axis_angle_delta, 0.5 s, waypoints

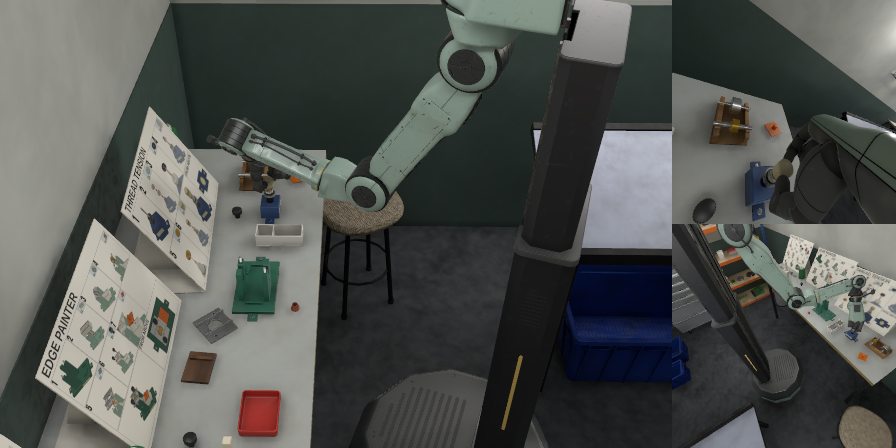R 594 -164 96, 1 0 -100, -29 -96 -1, 10, tips 22 36 128, 24 76 130, 8 54 75, -14 51 67. Base. Camera -103 1222 1313, 26 -70 -66, -94 -34 -1

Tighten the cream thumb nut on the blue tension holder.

position: 0.1 0.0 0.1; rotation: 0.03 0.13 -0.99 3.5; gripper: 1.2; thumb: 0.0 -0.1 0.0; index: 0.0 0.1 0.0; middle: 0.0 0.0 0.0; ring: 0.0 0.0 0.0
